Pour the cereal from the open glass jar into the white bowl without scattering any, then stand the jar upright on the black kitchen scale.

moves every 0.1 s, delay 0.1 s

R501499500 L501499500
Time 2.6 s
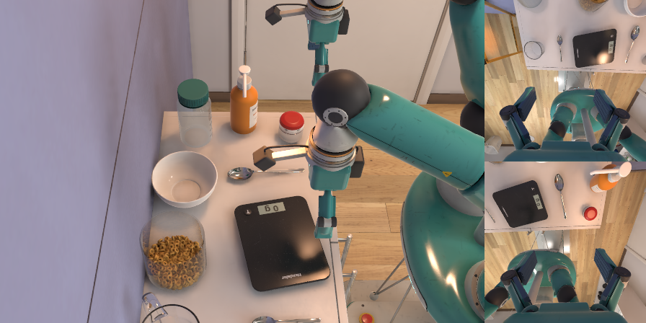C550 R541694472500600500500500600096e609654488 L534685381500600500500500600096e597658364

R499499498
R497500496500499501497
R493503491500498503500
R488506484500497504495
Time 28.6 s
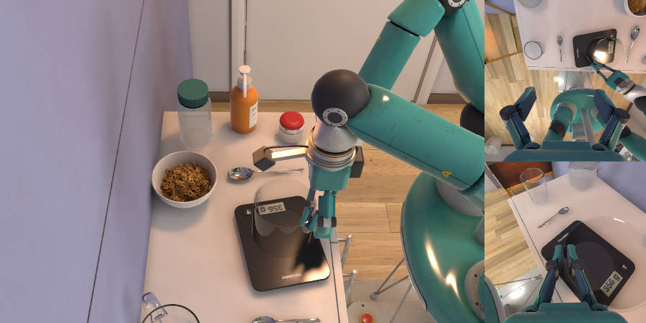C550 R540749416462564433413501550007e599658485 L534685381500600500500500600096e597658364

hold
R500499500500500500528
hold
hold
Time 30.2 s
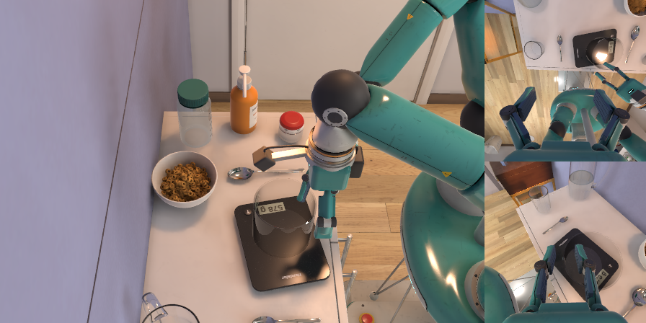C550 R541728420462564434413500550035e615652491 L534685381500600500500500600096e597658364

R512467522500500500540
R512475521500500499540
R509484515500500499540
R506491509500500500540
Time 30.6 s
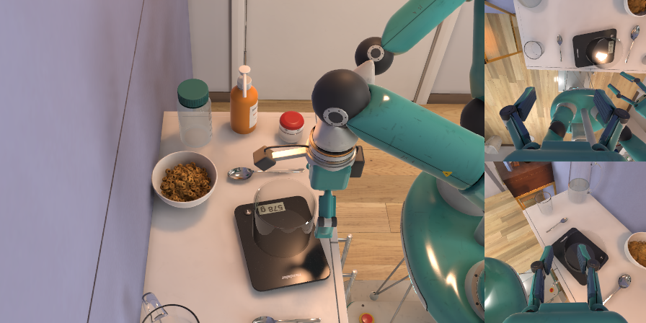C550 R546717428462564434413501550055e627651496 L534685381500600500500500600096e597658364

R503496504500500500540
hold
R500499500
hold
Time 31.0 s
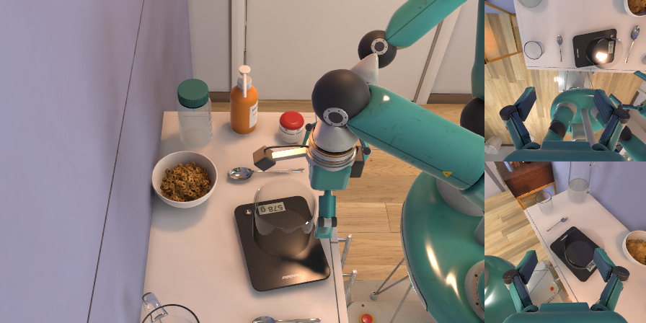C550 R546717429462564434413501550095e628651496 L534685381500600500500500600096e597658364

hold
hold
hold
hold
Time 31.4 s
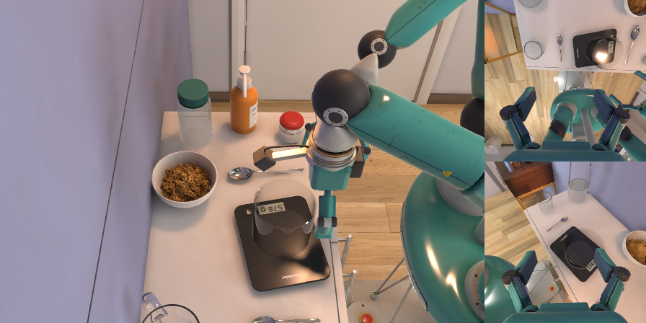C550 R546717429462565434413501550095e628651496 L534685381500600500500500600096e597658364

hold
hold
hold
hold
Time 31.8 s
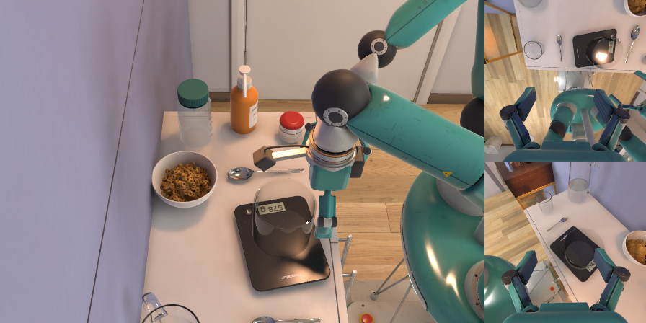C550 R546717429462565434413501550095e628651496 L534685381500600500500500600096e597658364

hold
hold
hold
hold
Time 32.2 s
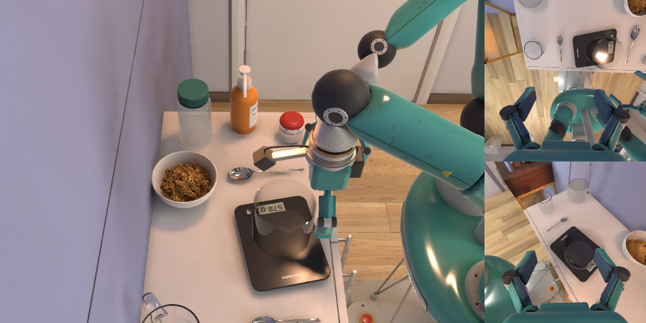C550 R546717429462565434413501550095e628651496 L534685381500600500500500600096e597658364

hold
hold
hold
hold
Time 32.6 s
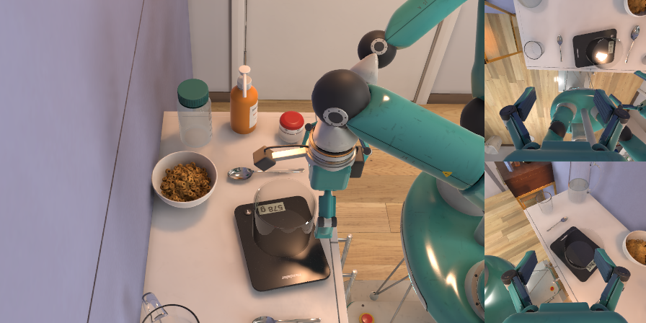C550 R546717429462565434413501550095e628651496 L534685381500600500500500600096e597658364

done
